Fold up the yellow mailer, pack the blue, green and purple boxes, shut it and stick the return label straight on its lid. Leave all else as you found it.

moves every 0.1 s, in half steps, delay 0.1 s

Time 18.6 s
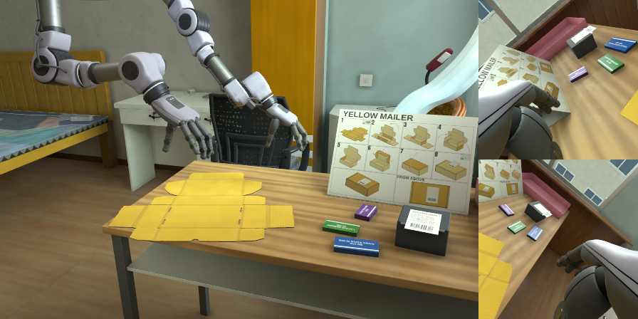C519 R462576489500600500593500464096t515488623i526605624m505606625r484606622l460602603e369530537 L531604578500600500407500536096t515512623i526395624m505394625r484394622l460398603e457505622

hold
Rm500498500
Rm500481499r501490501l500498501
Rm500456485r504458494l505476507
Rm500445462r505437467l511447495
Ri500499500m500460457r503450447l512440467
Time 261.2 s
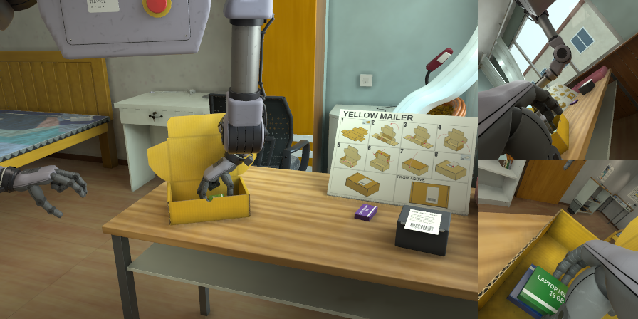C519 R475638546500600500401500484057t515510624i524581625m505582626r488542557l472539552e497564478 L385609488562578510423562488070t515496624i524411625m505410625r489460566l473462559e338537421

Rt500498500r500499506l500499505
Rr500499505l500499504
R500498500r500499504l500499503
R500480500
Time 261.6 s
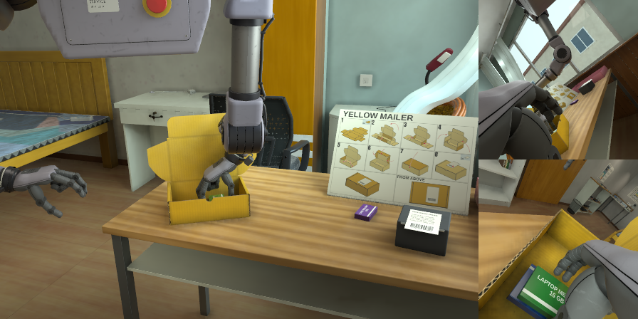C519 R475637546500600500401500484065t515506624i524587625m505586625r489541564l473538558e497564478 L385609488562578510423562488070t515496624i524411625m505410625r489460566l473462559e338537421

R503454499l500500501
R522416499501504498500
R548398493503510499500
R594426485505518499500
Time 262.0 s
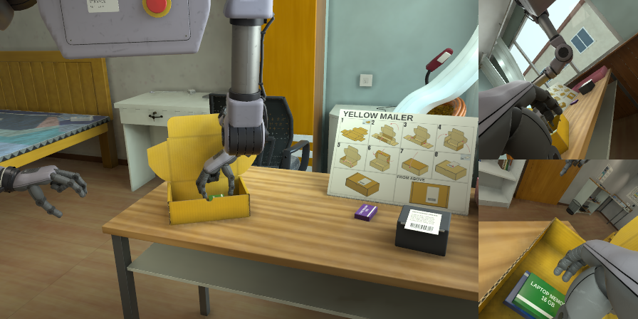C519 R477625546500600501401501486065t515507624i524587625m505586625r489540566l473538559e501565473 L384609488562578510423562488070t515496624i524411625m505410625r489460566l473462559e338537421

R635468479507526500500
R656494474508530498500
R660500475508530498500
R655502476510530499500
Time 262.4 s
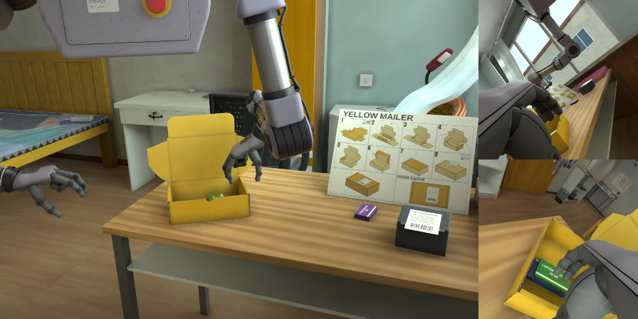C519 R505618542503600506400503505065t515507624i524587625m505587625r489540566l473538559e536557460 L385609488562578510423562488070t515496624i524411625m505410625r489460566l473462559e338537421

R655502479510530499500
R656504477510530499500
R656504477510530499500
R660504475511532497500
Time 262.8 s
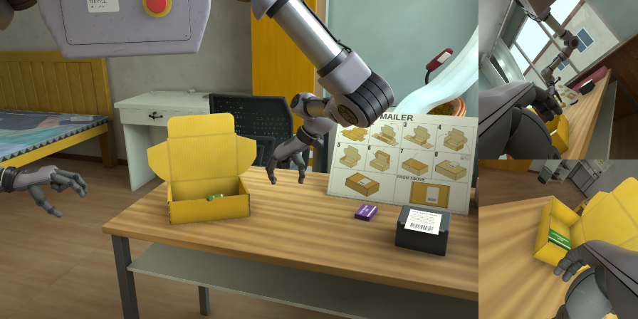C519 R537618537506599512404502526065t515507624i524587625m505587625r489540566l473538559e568531455 L385609488562578510423562488070t515496624i524411625m505410625r489460566l473462559e338537421

R659504476511530497500
R659504476511530497500
R655502479511530497500
R630502483508526498500
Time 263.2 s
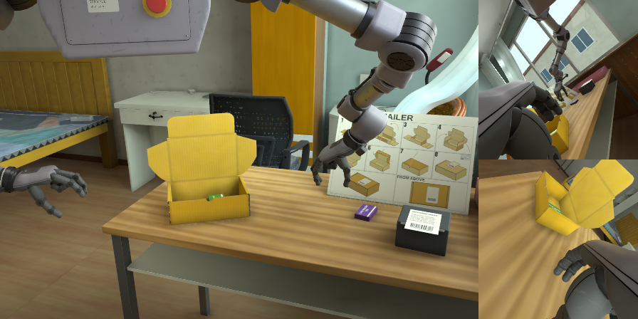C519 R570619532511598518412501547065t515507624i524587625m505587625r489540566l473538559e582510462 L385609488562578510423562488070t515496624i524411625m505410625r489460566l473462559e338537421

R596502486505520499500
R553502492503512499500
hold
R500500500
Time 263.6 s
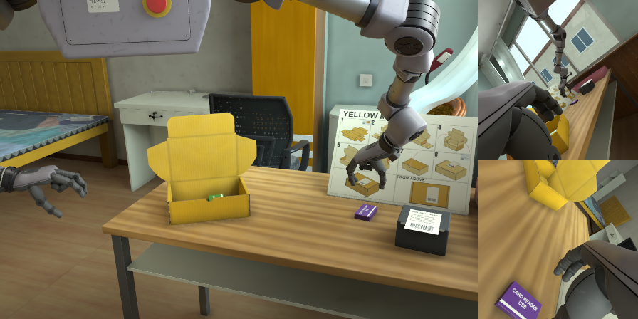C519 R588619530514597520418500557065t515507624i524587625m505587625r489540566l473538559e582509463 L385609488562578510423562488070t515496624i524411625m505410625r489460566l473462559e338537421

hold
R500508500
R503546502
R501584503
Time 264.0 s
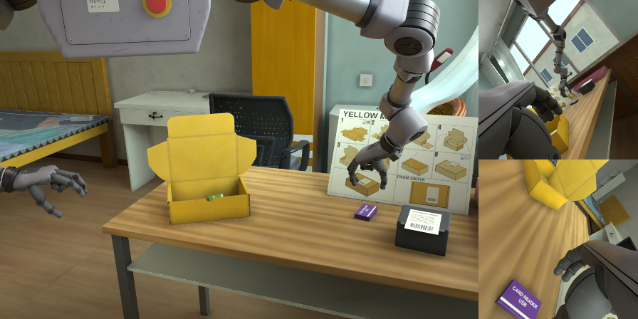C519 R588621530514597520418500557065t515507624i524587625m505587625r489540566l473538559e580514462 L385609488562578510423562488070t515496624i524411625m505410625r489460566l473462559e338537421

R495596501
R496576502
R501556503
R500538500
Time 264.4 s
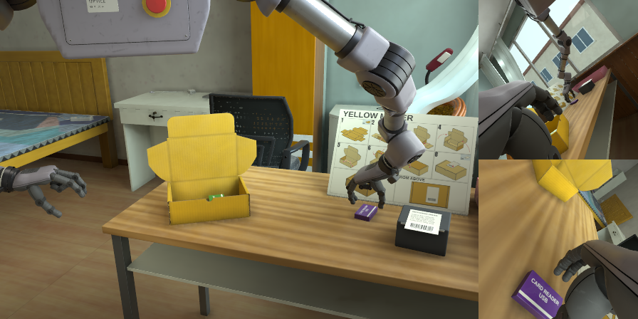C519 R588638531514597520418500557065t515507624i524587625m505587625r489540566l473538559e568533467 L385609488561578510423562488070t515496624i524411625m505410625r489460566l473462559e338537421

R498520499
R500508500500500500500
hold
hold
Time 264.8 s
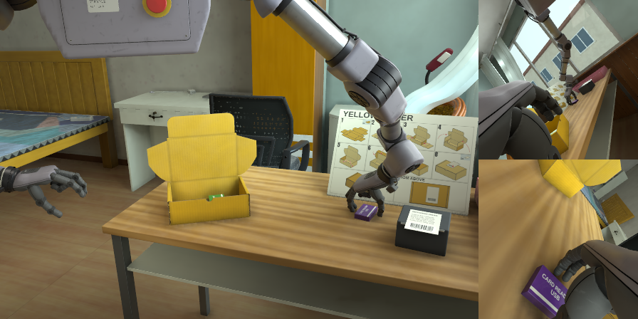C519 R588642531514597520418500557065t515507624i524587625m505587625r489540566l473538559e566536469 L385609488562578510423562488070t515496624i524411625m505410625r489460566l473462559e338537421

Rt500502500i500497500m500498500
Rt500505500i499494500m500495500
Rt500505500m500495500
Rt500505500i499494500m500495500
Rt500504500i499495500m500495500
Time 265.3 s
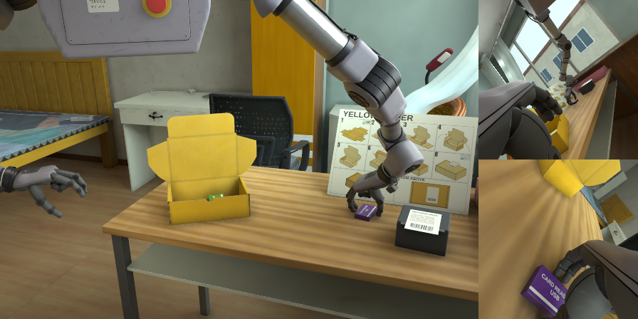C519 R588642531514597520418500557056t515511624i524583625m505582626r489540566l473538559e566536469 L385609488562578510423562488070t515496624i524411625m505410625r489460566l473462559e338537421

Rt500504500i500495500m500495500
Rt500504500i500495500m500495500
Rt500504500i500495500m500495500
Rt500504500i500495500m500495500
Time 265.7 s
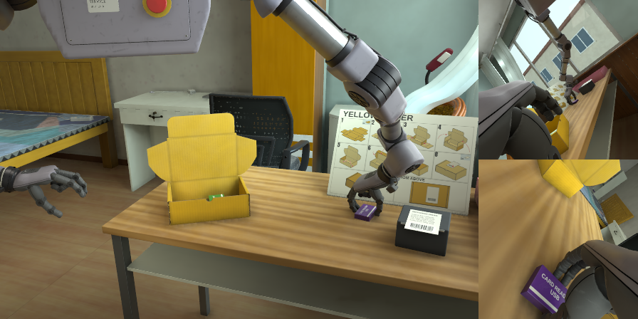C519 R588642531514597520418500557046t515516624i523578625m505576626r489540566l473538559e566536469 L385609488562578510423562488070t515496624i524411625m505410625r489460566l473462559e338537421

Rt500504500i500495500m500499500
Rt500499500i500495500
Ri500495500
Rt500506499i500498500m500496499
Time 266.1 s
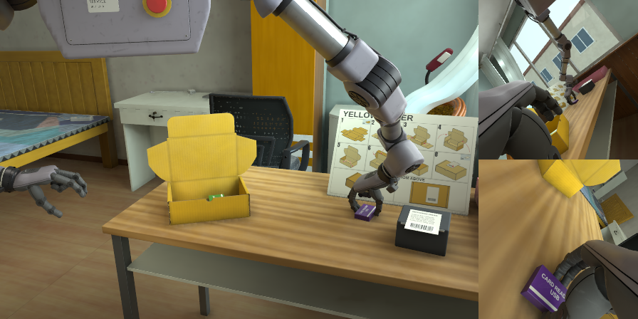C519 R588642531514597520418500557044t515515625i523574625m505575626r489540566l473538559e566536469 L385609488562578510423562488070t515496624i524411625m505410625r489460566l473462559e338537421

Rt501520496i500493498m500490497r500500498l500500498
Rt503531492i499488497m500486495r500500497
Rt503533490i499485496m500483494l500500497
R498500499i499484496r500500497
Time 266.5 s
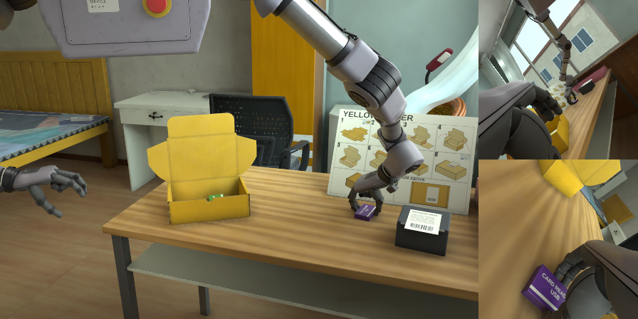C519 R588642531514597520418500557039t515519624i523573625m505573625r489540563l473538557e566536469 L385609488562578510423562488070t515496624i524411625m505410625r489460566l473462559e338537421

R500490500m500483494r500500497l500500498
R500474500t502525494i499488498m500486496l500500498
R503448499t502523495i499489498m500487496r500501497l500500498
R503424499l500501498
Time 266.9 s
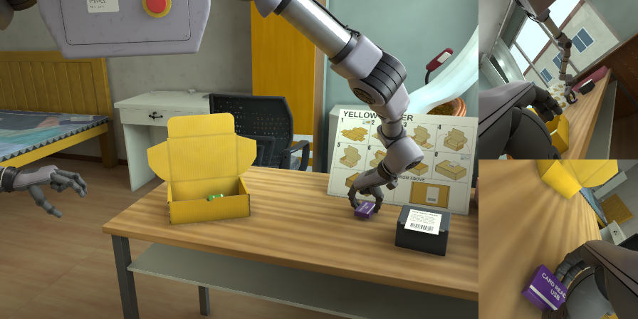C519 R588636531514597520418500557040t515519624i523574625m505573625r489541560l473538555e570530464 L385609488562578510423562488070t515496624i524411625m505410625r489460566l473462559e338537421

R502410501r500501497l500501498
R499414502t503527493i499487497m500486495r500501498l500501498
R497444501t503530492i499486497m500484495r500501498l500501498
R498480499t503533490i499484496m500483494r500501499
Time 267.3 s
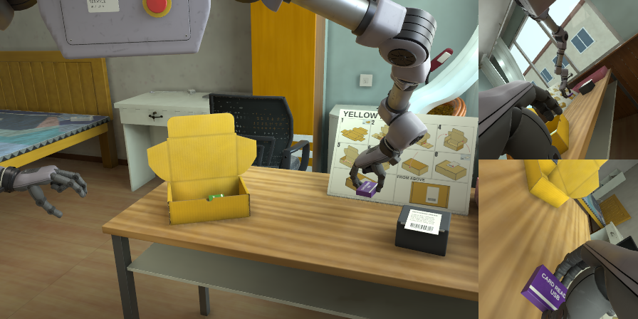C519 R588620531515597520418501557039t515519624i523573625m505573625r488542556l472539552e582510463 L385609488562578510423562488070t515496624i524411625m505410625r489460566l473462559e338537421

Rt503529492i499486497m500484495r500501499l500501499
R500500500t502523494i499489498m500487496l500501499
R492498498500498500500
R442498480500486500500
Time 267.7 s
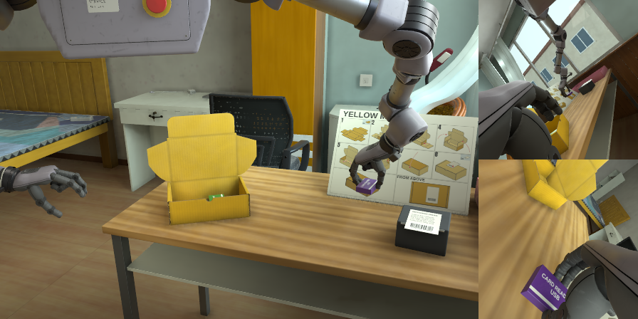C519 R587620531514597520418500557040t515519624i523573625m505573625r488543556l472540551e582509463 L385609488562578510423562488070t515496624i524411625m505410625r489460566l473462559e338537421

R387498460500474500500
R356496449500468500500
R355496446499468502500
R362496450499470502500
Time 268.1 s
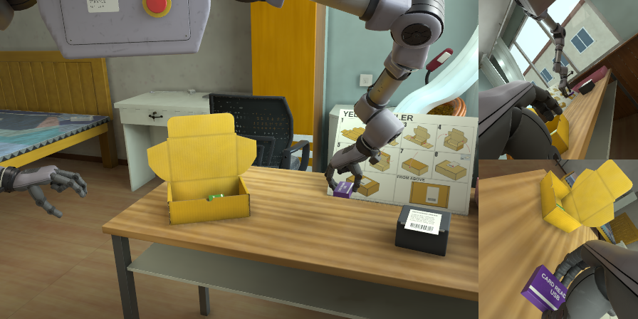C519 R561619521510597522408500539040t515519624i523573625m505573625r488543556l472540551e584504460 L385609488562578510423562488070t515496624i524411625m505410625r489460566l473462559e338537421

R374496457501472503500t503525494i499488498
R373494459502472501500t503528492i499487497m500485495
R365494454500470500500t503531491i499485497m500484495
R355494451501468498500t503533490i499484496m500483494
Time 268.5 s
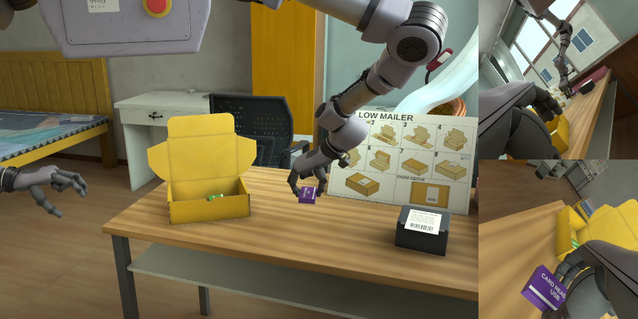C519 R533618512504597523402500519039t515519624i523573625m505573625r488543556l472540551e574516442 L385609488562578510423562488070t515496624i524411625m505410625r489460566l473462559e338537421

R354496453503466499500
R359494481502470501500
R364494523500474500500
R377492572500478500500
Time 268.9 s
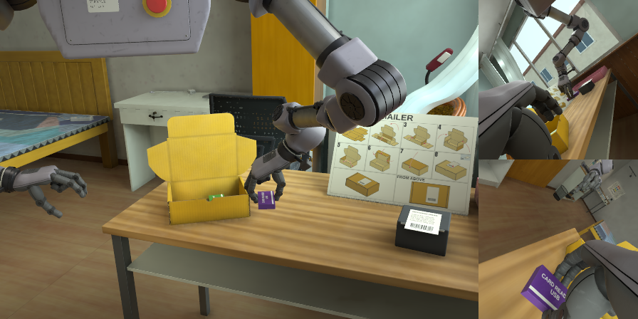C519 R504617508500597525400500498039t514519624i523573625m505573625r488543556l472540551e542541425 L385609488561578510423562488070t515496624i524411625m505410625r489460566l473462559e338537421

R393492609499484502500
R412492629497488501500
R417492632498490499500
R425514618500490500500
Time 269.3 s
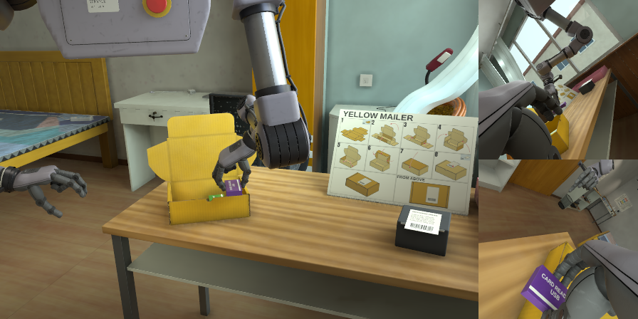C519 R484615533497597524401500488039t514519624i523573625m505573625r488543556l472540551e509562448 L385609488561578510423562488070t515496624i524411625m505410625r489460566l473462559e338537421

R441556591500492500500
R463578557
R484572523
R498554503
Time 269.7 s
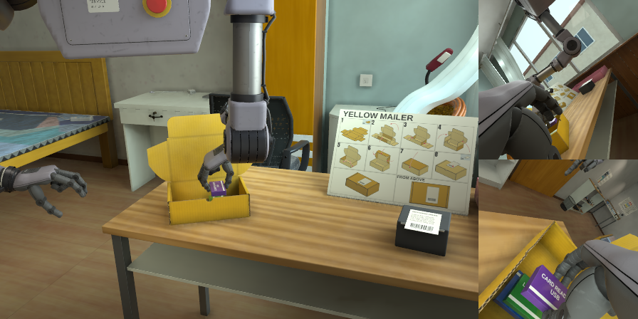C519 R474628546496597524401499484039t514519624i523573625m505573625r488543556l472540551e498564464 L385609488561578510423562488070t515496624i524411625m505410625r489460566l473462559e338537421

R504538498
R503522499
Rt504529492i499486497m500485495
Rt504523495i499489498m500488497
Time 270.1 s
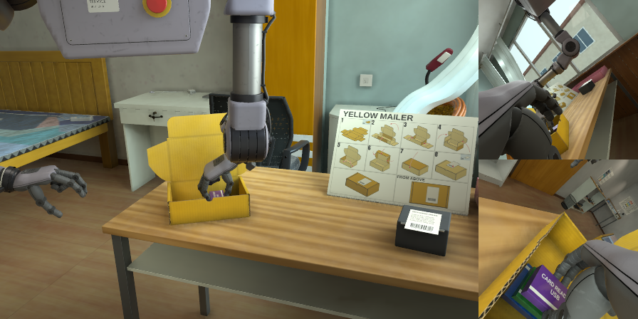C519 R475633546496597524401500485039t515519624i523573625m505573625r488543556l472540551e498565465 L385609488561578510423562488070t515496624i524411625m505410625r489460566l473462559e338537421

hold
hold
Rt501512498i500494499m500494498
Rt499500500i500499500m500500499
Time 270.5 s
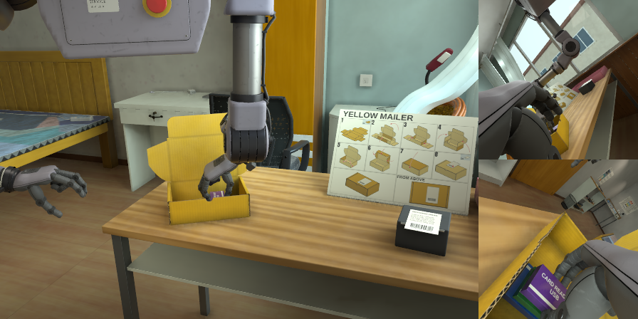C519 R475633546496597524401500485040t516518624i523573625m505573625r488543556l472540551e498565465 L385609488562578510423562488070t515496624i524411625m505410625r489460566l473462559e338537421

Rt499500500i500501500m500501500
Rt499500500m500501500
Ri500501500m500501500
Rt500500499i500501500m500501500
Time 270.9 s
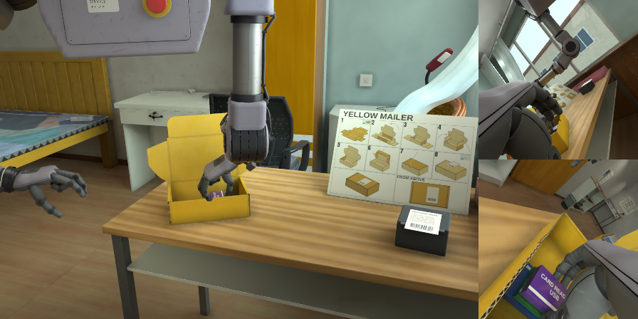C519 R475633546496597524401500485044t515516625i523575625m505575625r488543556l472540551e498565465 L385609488562578510423562488070t515496624i524411625m505410625r489460566l473462559e338537421

Rt500496500i500505500m500505500
Rt500492500i501508500m500508500r500498505l500499504
Ri501508500r500499505
Rt500497500i500504500m500504500r500499505l500499504
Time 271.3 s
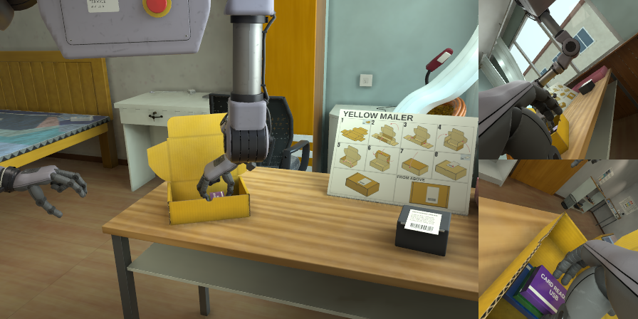C519 R475633546496597524401500485058t515510624i524582625m505582625r488541559l472540554e498565465 L385609488562578510423562488070t515496624i524411625m505410625r489460566l473462559e338537421

Rr500499505l500499504
Rr500499505l500499504
R500490500r500499504l500499504
R500470500l500499502
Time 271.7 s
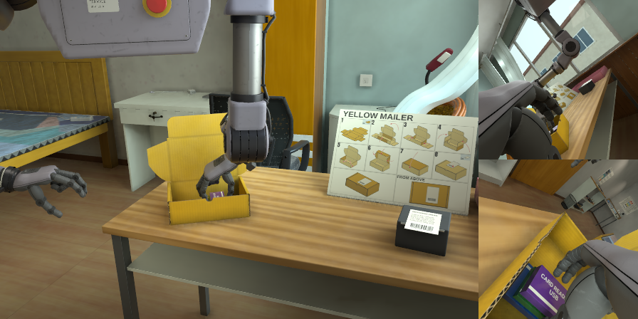C519 R475633546496597524401500485059t515510624i524584625m505583625r489540565l473538559e498565464 L385609488562578510423562488070t515496624i524411625m505410625r489460566l473462559e338537421

R500464500
R500480500
hold
R500500500
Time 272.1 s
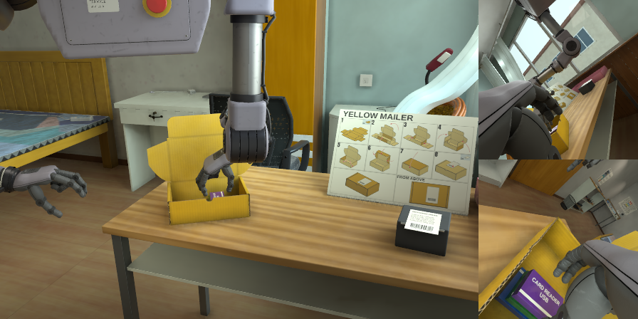C519 R475628546496597524401500485059t515510624i524584625m505583625r489540566l473538559e498564463 L385609488562578510423562488070t515496624i524411625m505410625r489460566l473462559e338537421

hold
R500496500 L500496500
R500486500e499488502 L500486500e498486499
R500478500e499478502 L500478500e500478500
R500482500e499478502 L500482500e503482499
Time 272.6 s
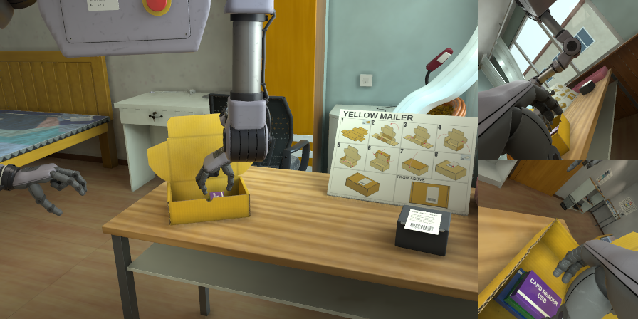C519 R475625546496597524401500485059t515510624i524584625m505583625r489540566l473538559e498562463 L385606488561578510423562488070t515496624i524411625m505410625r489460566l473462559e338534421

hold
hold
hold
hold
hold
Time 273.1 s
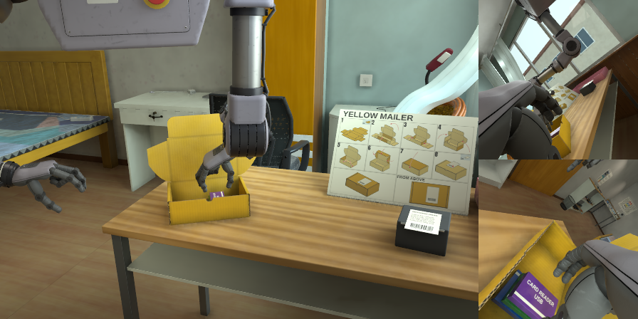C519 R475624546496597524401500485059t515510624i524584625m505583625r489540566l473538559e498561463 L385605488562578510423562488070t515496624i524411625m505410625r489460566l473462559e338534421

R519456495498490508500t500498500i500503500m500503500 L516480540511512509500
R544414488494480518500t500495500i501506500m500506500 L532462576521524516500
R572400484492470530500t500495500 L541460586522526517500
R586410476489462540500 L532468565518520513500
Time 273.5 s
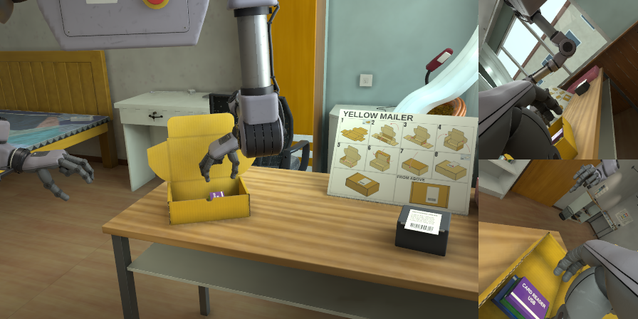C519 R482611544483596520404488473068t515506624i524589626m505588625r489540566l473538559e515560464 L389600500556582511417556505070t515496624i524411625m505410625r489460566l473462559e342540426

R592416468487456543500 L517482535509510508500
R592418472487456543500
R580428477487464539500 L499500502502500501500
R560444484491474532500
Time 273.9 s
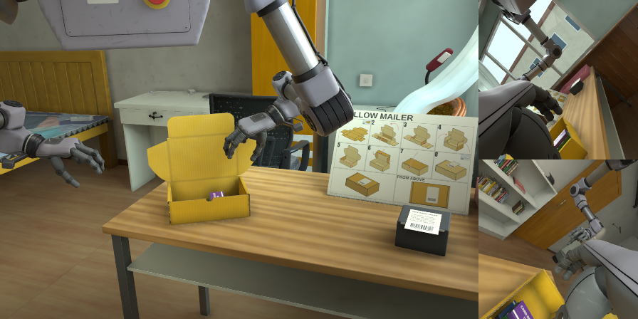C519 R499594537453588503423461450070t515505624i524590625m505589625r489540566l473538559e548547473 L392597505554583513416552512070t515496624i524411625m505410625r489460566l473462559e344543429

R534468489493484519500
L498500499
R500500500499498502500
hold
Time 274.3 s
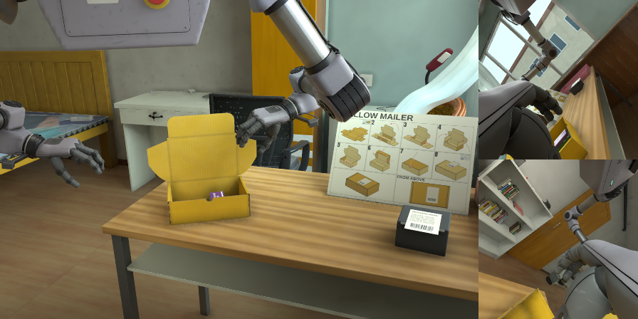C519 R503590536446584497430453446070t515505624i524590625m505589625r489540566l473538559e553544476 L391597504554583513416552512070t515496624i524411625m505410625r489460566l473462559e344543429

hold
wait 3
R499500497
hold
hold
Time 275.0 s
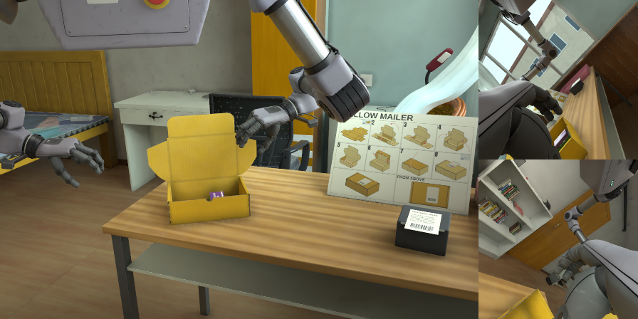C519 R503590535446584497431453445070t515505624i524590625m505589625r489540566l473538559e553544475 L392597504554583513416552512070t515496624i524411625m505410625r489460566l473462559e344543429

hold
B501499500
B508496499
B521489497
B535482496
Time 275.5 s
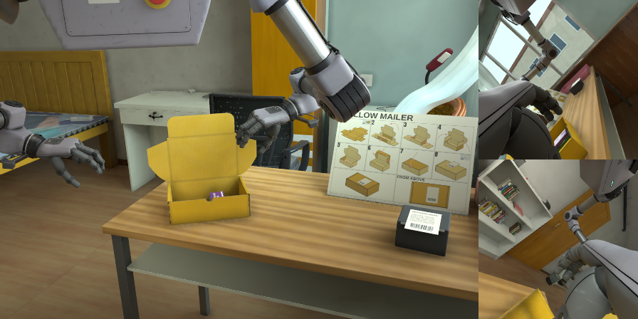C519 R504590538445584497430453446070t515505624i524590625m505589625r489540566l473538559e554544479 L393598507554584512416552512070t515496624i524411625m505410625r489460566l473462559e346542433

B545477495
B550475494
B547476494
B538480496
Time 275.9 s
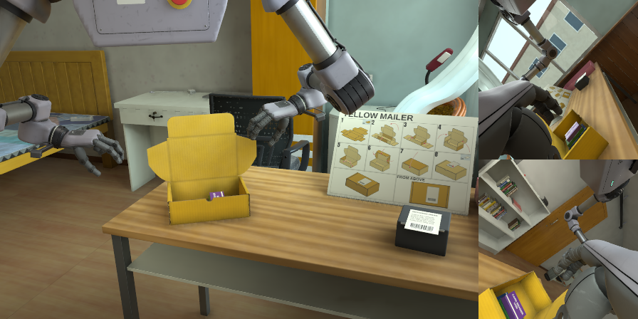C519 R514590559446584499429453447070t515505624i524590625m505589625r489540566l473538559e562544497 L402597530554583512416552513070t515496624i524411625m505410625r489460566l473462559e353543455

B527486497
hold
hold
hold
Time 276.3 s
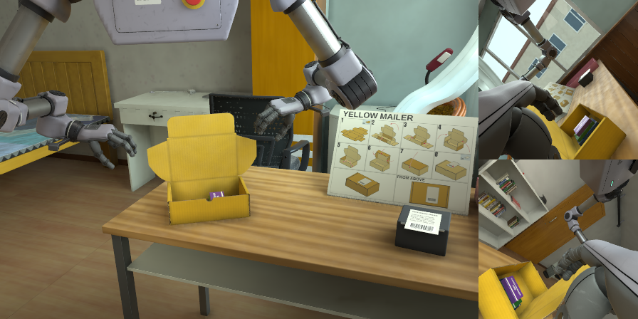C519 R517590565445584498429453447070t515505624i524590625m505589625r489540566l473538559e565544504 L405597537554583511416552514070t515496624i524411625m505410625r489460566l473462559e356543463

hold
hold
hold
hold
